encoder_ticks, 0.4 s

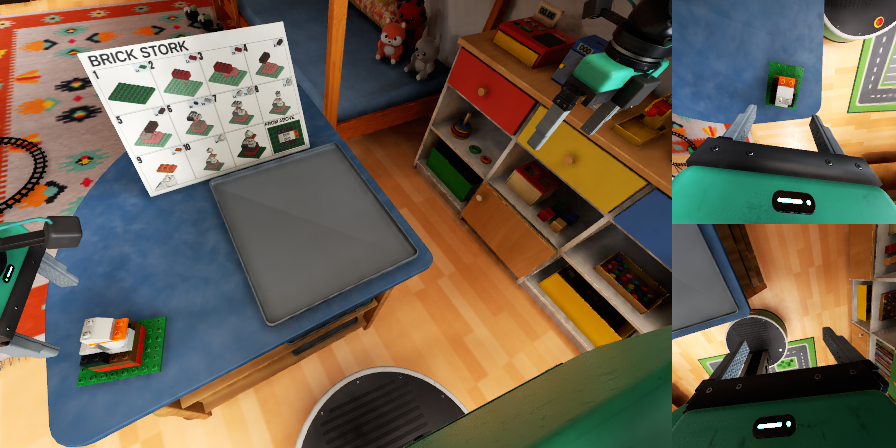R joints 104 70 -74 124 -69 111 -121, 422 -331 306, 0 0 -100, 0 -100 0, 110. L joints 85 83 -72 122 97 -102 -62, 433 435 201, 0 0 -100, -98 19 0, 80. Torso joints 473. Base. Camera 199 184 607, 49 -27 -83, -37 -92 8
3235,2841,1201,3456,1265,3305,667,110,3020,2997,1231,3438,3148,890,1346,80,473,0,0,2048

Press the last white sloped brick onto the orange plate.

3235,2841,1201,3456,1265,3305,667,110,3028,3006,1247,3402,3155,864,1304,80,473,0,0,2048
